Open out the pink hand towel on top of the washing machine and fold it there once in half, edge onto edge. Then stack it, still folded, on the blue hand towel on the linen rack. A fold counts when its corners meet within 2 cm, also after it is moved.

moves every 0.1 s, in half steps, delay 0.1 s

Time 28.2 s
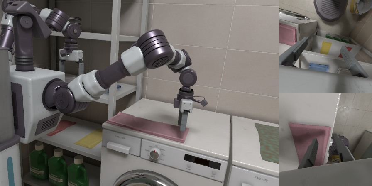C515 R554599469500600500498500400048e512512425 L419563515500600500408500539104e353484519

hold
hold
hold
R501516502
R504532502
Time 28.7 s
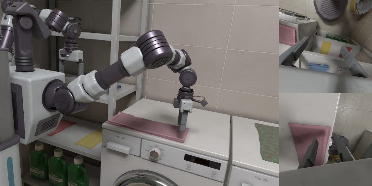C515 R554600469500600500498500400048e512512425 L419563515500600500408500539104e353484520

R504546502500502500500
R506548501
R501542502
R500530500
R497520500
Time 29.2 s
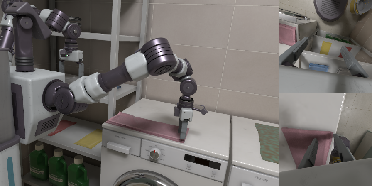C515 R555610469500600500498500400048e516518425 L419563515500600500408500539104e352484520

R499512498
hold
R497500500
hold
hold
R498498501500502500496
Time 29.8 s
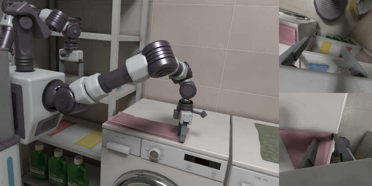C515 R555612469500600500498500400048e517519425 L419563515500600500408500539104e352484520

R498500504500502500486
R497500507
R497500510502500499490
R497500510502500499490
R498500511500500500490
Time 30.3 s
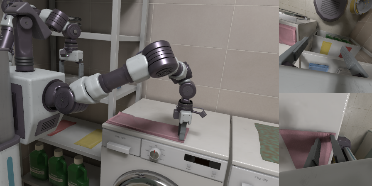C515 R555612471500600500497500400026e517519426 L419563515500600500408500539104e353484520

R498500511500500500489
R498498511500500500487
R497498510
R499498508500500500492
R497498507
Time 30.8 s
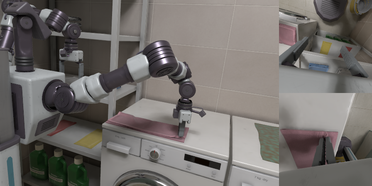C515 R555613474500600500497500400001e518519429 L419563515500600500408500539104e352484520

R498500504
hold
R497498500
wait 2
R499496498500500500510
R498492497500500500516
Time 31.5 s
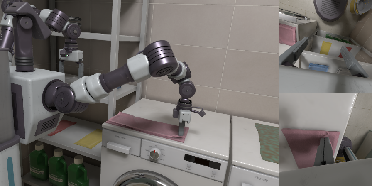C515 R555613475500600500497500400000e518519430 L419563515500600500408500539104e352484520

R497486495
R497482495500500500523
R497478492
R497478492500500500520
R497476492
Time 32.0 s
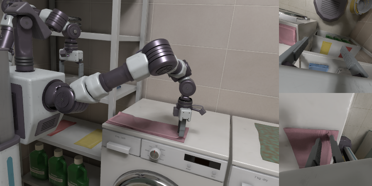C515 R555610474500600500497500400033e517517429 L419563515500600500408500539104e352484520

R498478494500500500510
R498482494
R498488497
hold
hold
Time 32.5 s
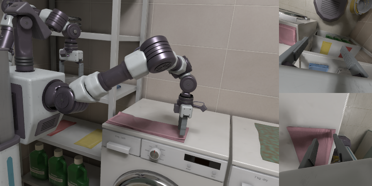C515 R555606473500600500497500400046e515515428 L419563515500600500408500539104e353484520

hold
R496506491
R496514483
R496524483
R496526491
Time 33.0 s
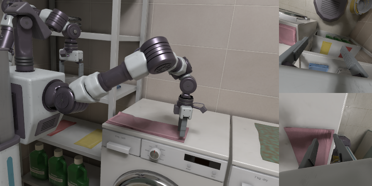C515 R555608471500600500497500400046e516517426 L419563515500600500408500539104e353484520

R495524496
R497516500500500497496
R498508501
R497502502500500500487
R497500507
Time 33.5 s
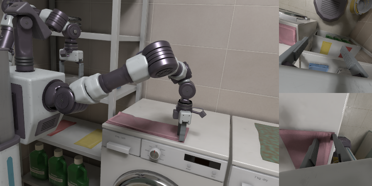C515 R555612471500600500497500400041e517519425 L419563515500600500408500539104e352484520

R499502508500498500490
R500502510500500500490
R497502510500500500490
R498500511500500500490
R498502511502500499491
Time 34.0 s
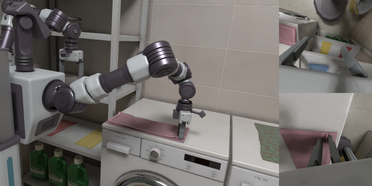C515 R555613473500600500497500400014e518519428 L419563515500600500408500539104e353484520

R497502510502500499493
R496502508500500500495
R497500507
hold
R498500501
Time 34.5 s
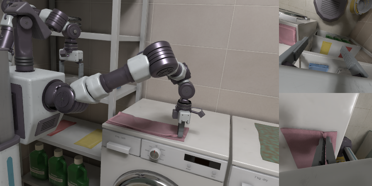C515 R555614475500600500497500400006e518519430 L419563515500600500408500539104e353484520

hold
R497500500502500499490
hold
hold
hold
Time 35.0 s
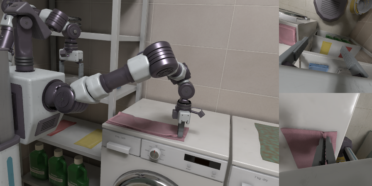C515 R555614475500600500497500400005e518520430 L419563515500600500408500539104e353484520

R500488503500500497500
R499474508501500494500
R501454522503500490500
R502438533505500487500
R502426550507500483500
R503424566507500483500
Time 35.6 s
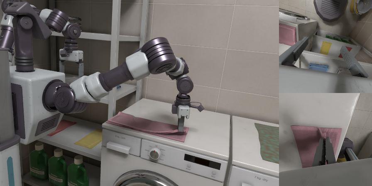C515 R556605480507600503497503400005e515514431 L419563515500600500408500539104e352484520

R503440584510500486500
R503462594509500489500
R502494596509500491500
R501516590508500494500
R501538580
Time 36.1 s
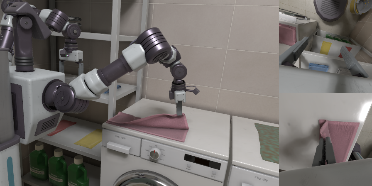C515 R557596501517598508498509400005e513510445 L419563515500600500408500539104e353484519

R500550569
R499554554504498499500
R499548543
R499534530
R498520518502500499510
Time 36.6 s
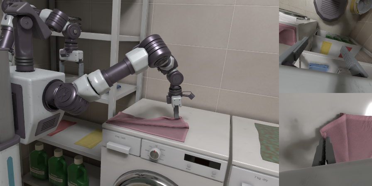C515 R557608515517598511498512401005e515516456 L419563515500600500408500539104e353484519

R497508510500500500509
R497496502500500500522
R497492500
R496490498502500499535
R496492498
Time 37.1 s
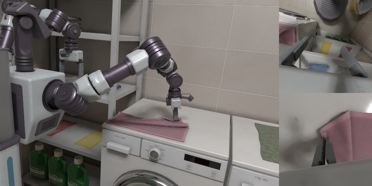C515 R557609517517598511498512401011e515517458 L419563515500600500408500539104e352484519

R496490498
hold
hold
hold
R493488497
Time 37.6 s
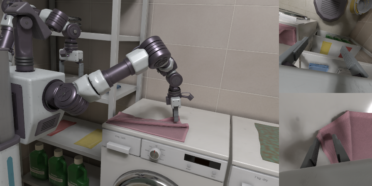C515 R557608517517598512498512401040e515516457 L419563515500600500408500539104e353484519

R487478495498498501500
R471462491498494501500
R454454486497490502500
R432446484495486503500
R416448479495484506500
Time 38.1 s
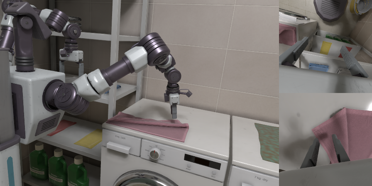C515 R551602516516598511503511401040e512510453 L419563515500600500408500539104e353484519

R401456475493480507500e486474466
R394468472493478507500e494486465
R389482471493476507500e495490469
R386490471493478507500e491486477
R383498470490478507500e488486484
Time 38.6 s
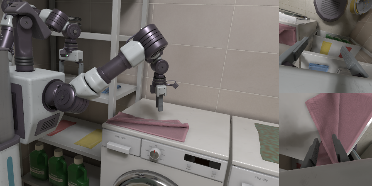C515 R528594510509599508519506402040e509505444 L419563515500600500408500539104e353484520

R385504469490476507500
R386512471491476509500
R390518473491478509500
R401522475493480507500
R416524479495482506500
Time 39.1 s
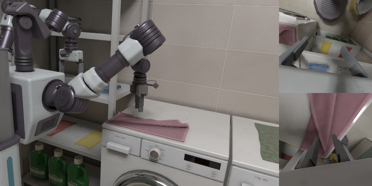C515 R502596503503600503537501407040e506502444 L419563515500600500408500539104e353484519

R437518484496488505500
R457512489496492505500e509510513
R477506495
hold
hold
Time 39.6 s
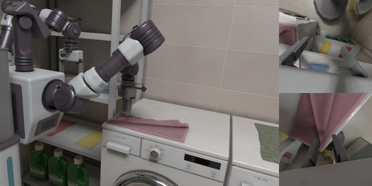C515 R491600500500600500544500410040e507503445 L419563515500600500408500539104e353484520

hold
R485508503
R474520509
R463536514e512520545
R460542513e516528550
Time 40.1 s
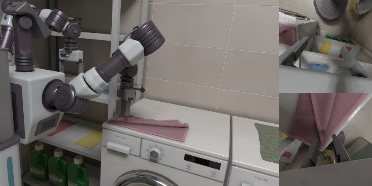C515 R488602502500600500544500410040e507504450 L419563515500600500408500539104e353484520

R470542509e514526544
R483534504e508516531
R493522500
R497514500500500500487
R497508500
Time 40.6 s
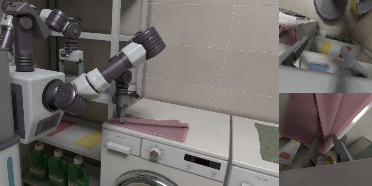C515 R483611503500600500544500410040e510508457 L419563515500600500408500539104e353484519

R497506500500500500474
R497506500
R499506498502500499475
R499504498
R499504498
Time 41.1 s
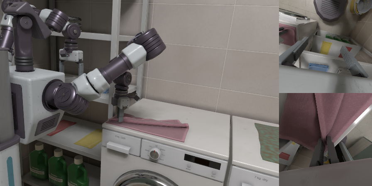C515 R483613504500600500544500410004e510509458 L419563515500600500408500539104e353484519

hold
hold
hold
R498490504500504500500
R501480509500508500500
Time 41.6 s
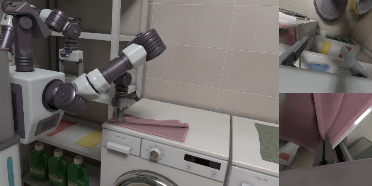C515 R483613504500600500543500410003e510509458 L419563515500600500408500539104e353484519

R505464521502516499500e498496497
R509452530502522499500e500500497
R512440541504530499500e494494499
R516436547506536498500
R517434552508540497500
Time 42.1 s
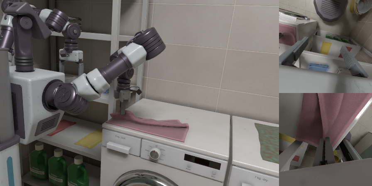C515 R486602512501600503525502403003e508507457 L419563515500600500408500539104e353484519

R518440553508540497500
R519444555510538497500
R521450557510538497500e488494521
R521458557512538496500e497506527
R521468557510538497500e496506532
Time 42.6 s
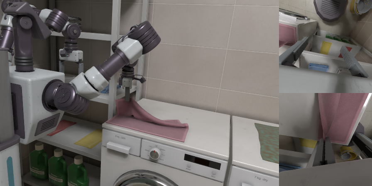C515 R492589525504599509493509401003e504504460 L419563515500600500408500539104e353484519

R523480560513538498500e494504533
R521490561513538498500e493506535
R521500564514538500500
R522508563513538501500
R524518564514538502500
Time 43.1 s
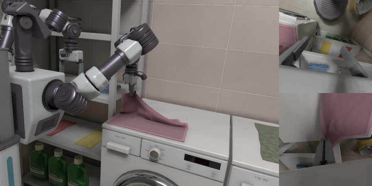C515 R497587540509598517463519409003e503506468 L419563515500600500408500539104e353484519

R525530566516538501500
R526544567516536501500e513546552
R524556569514534502500e519562558
R522566563511528502500e521572557
R521570557510522503500e518572553
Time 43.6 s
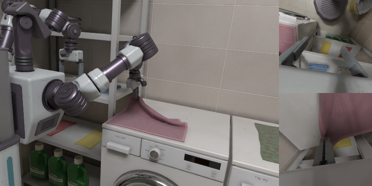C515 R504599556513596524438526426003e506516480 L419563515500600500408500539104e353484519

R514562544507514500500e516566543
R509550530506508501500e512554533
R503534518503504500500e508540521
R501520509502502499510e503526515
hold
